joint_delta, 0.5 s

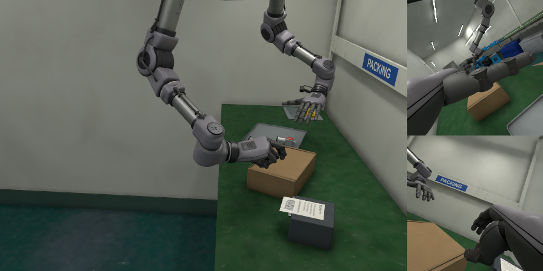R joints -18 15 82 113 -59 -100, 305 -132 944, 27 68 -68, 55 47 69, 40, tips 15 19 124, 23 74 126, 5 75 125, -11 40 66, -27 38 60. L joints -30 28 102 91 -65 -99, 202 220 943, 9 -40 -91, -21 89 -41, 89, tips 121 -17 54, 27 -118 119, 5 -123 122, -17 -118 118, -41 -109 98. Torso joints 718. Base. Camera 838 -977 1434, -65 66 -39, 71 71 2

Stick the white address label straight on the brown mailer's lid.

R601514189864558065499t500500500i500500500m500500500r500500500l500500500 L500500500500500500501t500500500i500501500m500500500r500500500l500500500 B500500500
